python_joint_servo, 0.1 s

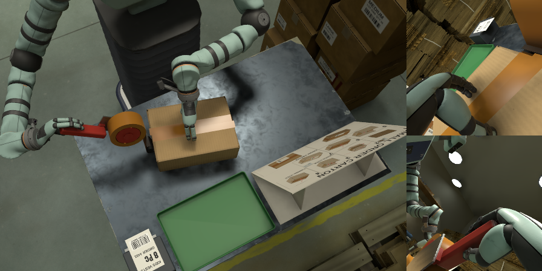R joints 3 38 22 81 -76 113 58, 364 -369 1033, 31 88 -35, 9 34 94, 16, tips 7 23 104, 20 49 104, 4 54 105. L joints 56 15 -63 94 50 -97 94, 454 -70 916, 1 0 -100, -96 28 -1, 65, tips 12 0 104, 18 -78 105, 3 -77 105. Torso joints 316. Base. Camera 912 -281 2092, -32 19 -93, 46 89 2
right.servo_j([0.050, 0.662, 0.390, 1.407, -1.320, 1.975, 1.007])
right.gripper.move(0.016)
right.move_thumb(0.007, 0.023, 0.104)
right.move_index(0.020, 0.049, 0.104)
right.move_middle(0.004, 0.054, 0.105)
left.servo_j([0.986, 0.263, -1.108, 1.639, 0.876, -1.698, 1.640])
left.gripper.move(0.065)
left.move_thumb(0.012, 0.000, 0.104)
left.move_index(0.018, -0.078, 0.105)
left.move_middle(0.003, -0.077, 0.105)
torso.move(0.316)
base.move(0.000, 0.000, 0.000)

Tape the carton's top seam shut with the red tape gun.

right.servo_j([0.063, 0.653, 0.367, 1.361, -1.314, 2.009, 0.956])
right.gripper.move(0.001)
right.move_thumb(0.023, 0.060, 0.086)
right.move_index(0.016, 0.031, 0.095)
right.move_middle(0.004, 0.043, 0.100)
left.servo_j([0.978, 0.263, -1.120, 1.624, 0.858, -1.668, 1.631])
left.gripper.move(0.050)
left.move_thumb(0.013, -0.008, 0.105)
left.move_middle(0.004, -0.082, 0.106)
